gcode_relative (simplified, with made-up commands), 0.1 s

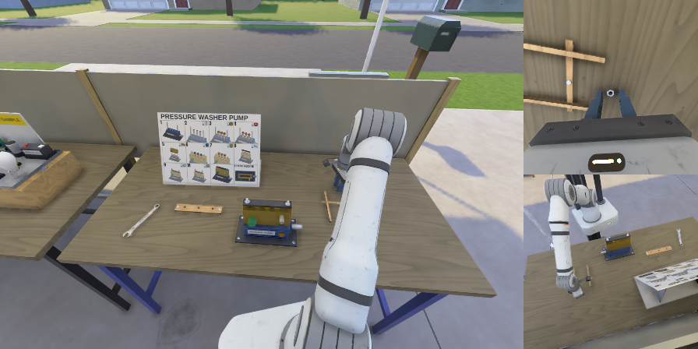R 596 -325 24, 0 0 -100, 100 0 0, 29. Base. Camera 6 135 703, 73 -13 -67, -18 -98 0

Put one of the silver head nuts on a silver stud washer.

G91 G1 X-0.4 Y-0.1 Z-4.6
